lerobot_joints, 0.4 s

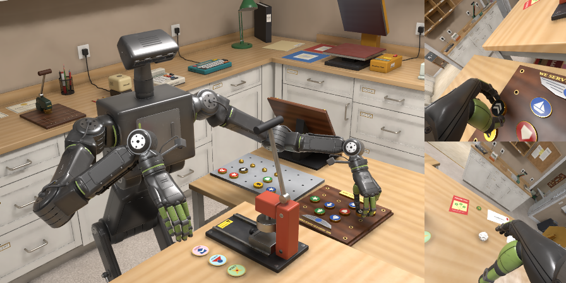R joints 71 43 -45 113 -125 103 -131, 505 -203 1114, 0 0 -100, 100 0 0, 96, tips 15 -12 123, 21 106 124, 4 106 125, -13 107 122, -28 104 102. L joints 29 51 -3 57 71 -68 -46, 515 550 861, 0 -1 -100, -95 31 -1, 32, tips 14 -21 124, 24 -68 126, 6 -68 125, -10 -42 56, -22 -42 51. Torso joints 452. Base. Camera 1467 -764 1822, -75 53 -40, 59 80 -4
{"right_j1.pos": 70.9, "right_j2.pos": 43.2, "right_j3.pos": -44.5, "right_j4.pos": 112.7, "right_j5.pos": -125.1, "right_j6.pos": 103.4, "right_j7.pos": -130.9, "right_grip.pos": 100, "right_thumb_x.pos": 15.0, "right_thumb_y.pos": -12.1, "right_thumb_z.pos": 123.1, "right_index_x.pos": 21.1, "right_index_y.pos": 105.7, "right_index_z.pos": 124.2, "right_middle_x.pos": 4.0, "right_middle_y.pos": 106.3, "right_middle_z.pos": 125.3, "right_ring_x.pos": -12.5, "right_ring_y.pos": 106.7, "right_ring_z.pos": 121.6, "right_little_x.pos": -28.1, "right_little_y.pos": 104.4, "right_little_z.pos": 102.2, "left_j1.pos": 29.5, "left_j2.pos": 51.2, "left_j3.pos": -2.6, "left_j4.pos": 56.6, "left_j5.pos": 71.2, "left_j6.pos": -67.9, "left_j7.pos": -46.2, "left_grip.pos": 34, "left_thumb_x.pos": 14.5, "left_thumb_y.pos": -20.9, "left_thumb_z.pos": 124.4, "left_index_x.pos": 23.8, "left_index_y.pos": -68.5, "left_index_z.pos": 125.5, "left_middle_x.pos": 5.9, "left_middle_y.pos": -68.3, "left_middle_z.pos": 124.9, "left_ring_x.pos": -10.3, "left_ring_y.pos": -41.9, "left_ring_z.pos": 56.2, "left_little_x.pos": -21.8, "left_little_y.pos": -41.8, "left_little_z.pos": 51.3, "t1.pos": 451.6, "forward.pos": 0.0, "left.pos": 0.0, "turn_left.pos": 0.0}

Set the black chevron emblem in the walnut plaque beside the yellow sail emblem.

{"right_j1.pos": 70.9, "right_j2.pos": 43.2, "right_j3.pos": -44.5, "right_j4.pos": 112.7, "right_j5.pos": -125.1, "right_j6.pos": 103.4, "right_j7.pos": -130.9, "right_grip.pos": 100, "right_thumb_x.pos": 14.9, "right_thumb_y.pos": -12.0, "right_thumb_z.pos": 123.1, "right_index_x.pos": 21.1, "right_index_y.pos": 105.6, "right_index_z.pos": 124.3, "right_middle_x.pos": 3.9, "right_middle_y.pos": 106.3, "right_middle_z.pos": 125.3, "right_ring_x.pos": -12.6, "right_ring_y.pos": 106.7, "right_ring_z.pos": 121.6, "right_little_x.pos": -28.2, "right_little_y.pos": 104.3, "right_little_z.pos": 102.2, "left_j1.pos": 29.4, "left_j2.pos": 49.7, "left_j3.pos": -2.8, "left_j4.pos": 53.4, "left_j5.pos": 71.1, "left_j6.pos": -65.8, "left_j7.pos": -49.1, "left_grip.pos": 18, "left_thumb_x.pos": 15.7, "left_thumb_y.pos": -36.2, "left_thumb_z.pos": 121.3, "left_index_x.pos": 22.8, "left_index_y.pos": -61.5, "left_index_z.pos": 124.1, "left_middle_x.pos": 5.7, "left_middle_y.pos": -62.7, "left_middle_z.pos": 123.2, "left_ring_x.pos": -10.5, "left_ring_y.pos": -42.1, "left_ring_z.pos": 56.0, "left_little_x.pos": -21.1, "left_little_y.pos": -41.0, "left_little_z.pos": 52.0, "t1.pos": 451.6, "forward.pos": 0.0, "left.pos": 0.0, "turn_left.pos": 0.0}
